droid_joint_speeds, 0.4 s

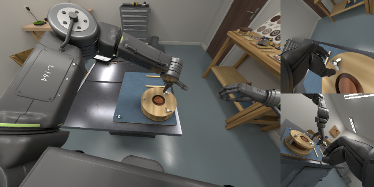R joints 122 93 -128 107 158 -50 -81, 441 -303 181, 24 53 -82, 35 74 58, 5, tips 13 31 104, 17 48 105, 3 49 105, -11 49 103, -23 51 92. L joints 114 6 -117 99 74 -59 75, 503 -68 125, -1 16 -99, -92 38 7, 43, tips 12 -12 105, 18 -68 105, 3 -68 105, -11 -68 102, -23 -71 92. Torso joints 721. Base. Camera 128 11 515, 62 12 -78, 18 -98 0

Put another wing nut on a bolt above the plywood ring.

[0.00, 0.00, 0.00, 0.00, 0.00, 0.00, 0.01, 0.93, 0.000, 0.000, 0.000, 0.000, 0.000, 0.000, 0.000, 0.000, 0.000, 0.000, 0.000, 0.000, 0.000, 0.000, 0.000, -0.04, 0.17, 0.03, 0.04, 0.27, 0.46, -1.42, 0.00, 0.000, 0.039, -0.004, 0.000, -0.038, -0.003, 0.000, -0.041, 0.001, 0.000, -0.039, 0.001, -0.002, -0.032, -0.014, -0.002, 0.000, 0.000, 0.000]
